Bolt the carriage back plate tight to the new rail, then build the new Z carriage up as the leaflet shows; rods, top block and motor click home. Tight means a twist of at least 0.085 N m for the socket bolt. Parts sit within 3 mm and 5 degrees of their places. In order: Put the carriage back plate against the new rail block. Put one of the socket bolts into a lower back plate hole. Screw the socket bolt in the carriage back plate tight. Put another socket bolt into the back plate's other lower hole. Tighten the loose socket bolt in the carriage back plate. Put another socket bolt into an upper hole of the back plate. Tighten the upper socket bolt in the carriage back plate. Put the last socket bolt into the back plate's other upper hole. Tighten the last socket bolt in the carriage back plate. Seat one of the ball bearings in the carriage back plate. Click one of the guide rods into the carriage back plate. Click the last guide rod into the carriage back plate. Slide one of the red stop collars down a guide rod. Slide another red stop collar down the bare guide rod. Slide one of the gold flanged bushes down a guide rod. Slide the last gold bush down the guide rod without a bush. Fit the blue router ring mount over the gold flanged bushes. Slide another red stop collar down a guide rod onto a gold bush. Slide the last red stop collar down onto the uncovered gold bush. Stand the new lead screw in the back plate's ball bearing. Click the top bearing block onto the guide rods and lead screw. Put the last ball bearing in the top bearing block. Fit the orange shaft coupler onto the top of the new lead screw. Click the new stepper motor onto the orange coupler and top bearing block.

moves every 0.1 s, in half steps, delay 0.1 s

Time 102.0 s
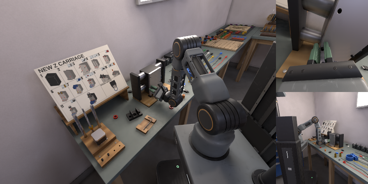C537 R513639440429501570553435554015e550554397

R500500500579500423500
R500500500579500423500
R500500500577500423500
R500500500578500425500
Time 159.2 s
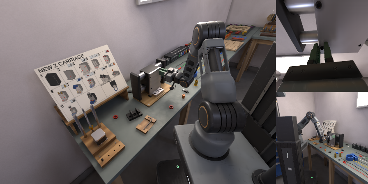C537 R532617459428501570435533432015e567540388

R500500500581500423500
R500500500583500421500
R500500500583500421500
R500500500583500423500
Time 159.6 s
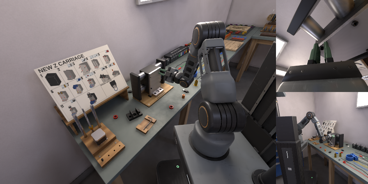C537 R532617459428501570473592472015e567540388

R500500500583500423500
R500500500578502425485
R500500500553502449500
R500498498525500476500
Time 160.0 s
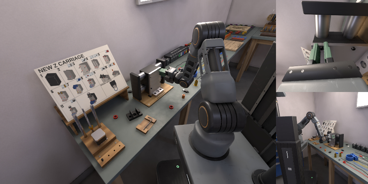C537 R532617459429500570522595522015e567540388

R500500500509500491500
R500500500
hold
hold
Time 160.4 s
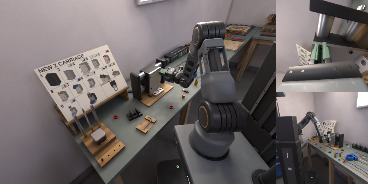C537 R532617459429501570526593526008e567540388

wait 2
R500500500467500533500
R500500500433500565500
R500500500419500577500
R500500500419498577500
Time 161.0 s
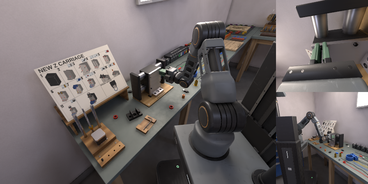C537 R532617459429500570489599488008e567540388

R500500500417500579500
R500500500417500579500
R500500500417500579500
R500500500417500579500
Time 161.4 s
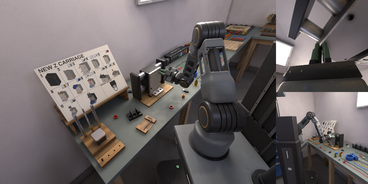C537 R532617459429500570446563444008e567540388

R500500500419500577500
R500500500419498577500
R500500500417498579500
R500500500417500579500
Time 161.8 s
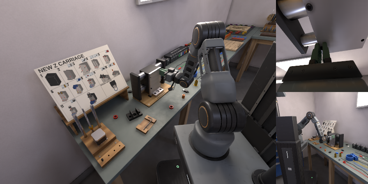C537 R532617459428500570432475431008e567540388

R500500500417500579500
R500500500417500579500
R500500498419500577500
R500500498419500577500
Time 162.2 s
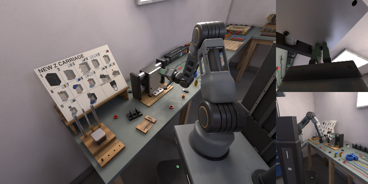C537 R532617459429500570467411467008e567540388

R500500498417500579500
R500500498417500579500
R500500498417500579500
R500500498417500579500
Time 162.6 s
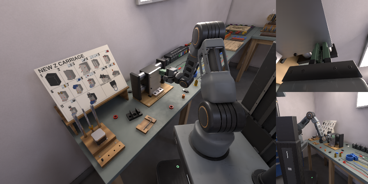C537 R532617459429500570524406525008e567540388

R500500498419498579500
R500500498424498574510
R500500498447500551506
R500500498479500519500
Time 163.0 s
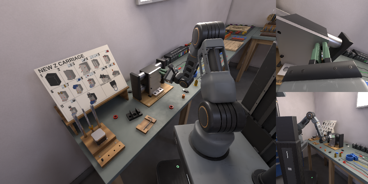C537 R532617459429500570560448561008e567540388

R500500500525500476500
R500500502562500440500
R500498500579500423500
R500498500581500421500
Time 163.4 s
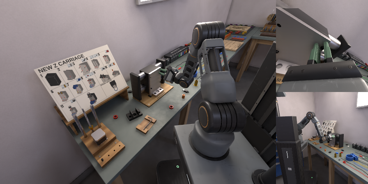C537 R532617459429500570539417540014e567540388

R500500500581500421500
R500500500583500421500
R500500500583500421500
R500500500581500421500
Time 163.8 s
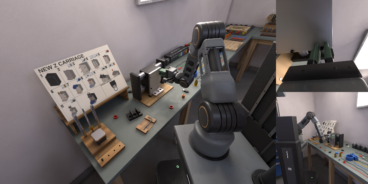C537 R532617459429500570483403483014e567540388

R500500500581500421500
R500500498583500421500
R500500500583500421500
R500500500581500421500
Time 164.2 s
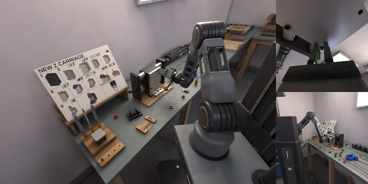C537 R532617459429500570438452437014e567540388

R500500500581500421500
R500500500583500421500
R500500500583500421500
R500500500581500421500
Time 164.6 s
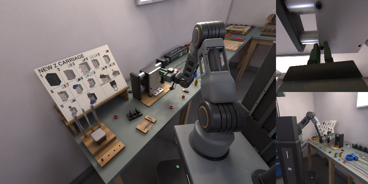C537 R532617459429500570432523431014e567540388

R500500500581500421500
R500500500583500421500
R500500500583500421500
R500500500581500421500
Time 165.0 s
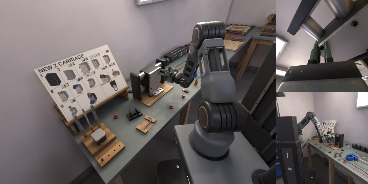C537 R532617459429501570473592472014e567540388

R500500500581500421500
R500500500578500425486
R500500500553500449500
R500500500527500476500
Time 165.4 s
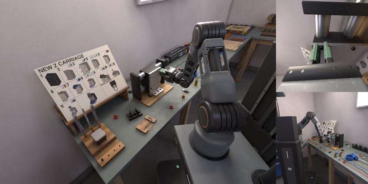C537 R532617459429501570520596519014e567540388

hold
hold
R500500500
hold
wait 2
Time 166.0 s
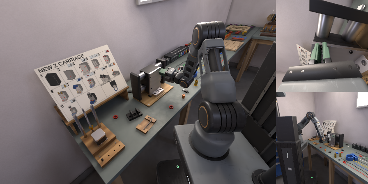C537 R532617459429500570525593525009e567540388

R500500500470500529500
R500500500438500558500
R500500500426500572500
R500500500424500572500
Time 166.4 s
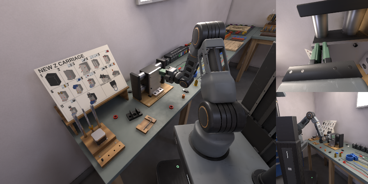C537 R532617459429500570492599491009e567540388

R500500500424498572500
R500500500424498572500
R500500500424500572500
R500500500424500572500
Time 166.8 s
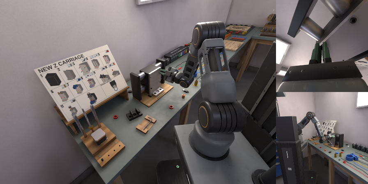C537 R532617459428500570450570449009e567540388

R500500500424500572500
R500500500422500573500
R500500500422500575500
R500500500424500574500
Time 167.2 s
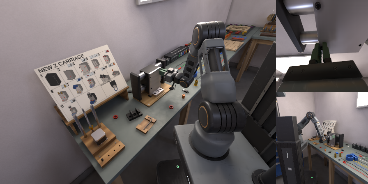C537 R532617459429501570430492429009e567540388

R500500500424500574500
R500500500422500575500
R500500500422500575500
R500500500424500572500
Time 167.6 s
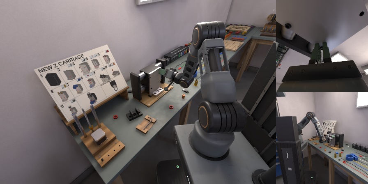C537 R532617459429500570454424454009e567540388

R500500500424500572500
R500500500424500574500
R500500500422500575500
R500500500428500570500
